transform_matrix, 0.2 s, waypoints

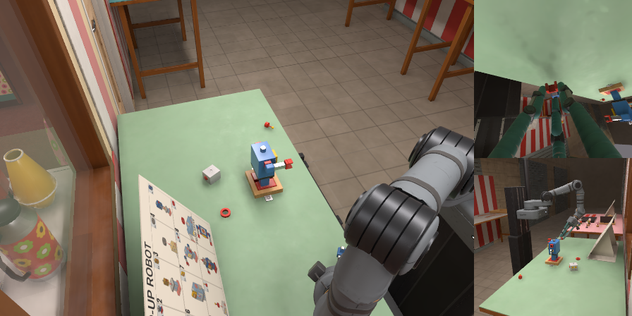R 357 -7 64, -43 -56 -70, 90 -21 -38, 30. Base. Camera 696 330 881, -18 -69 -71, -96 28 -3
matrix: -0.068 0.900 -0.431 0.357 0.799 -0.210 -0.564 -0.007 -0.598 -0.383 -0.704 0.064; gripper: 0.030
base: 0.000 0.000 0.000

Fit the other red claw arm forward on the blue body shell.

matrix: 0.060 0.838 -0.542 0.361 0.876 -0.305 -0.375 -0.029 -0.479 -0.452 -0.752 0.104; gripper: 0.000
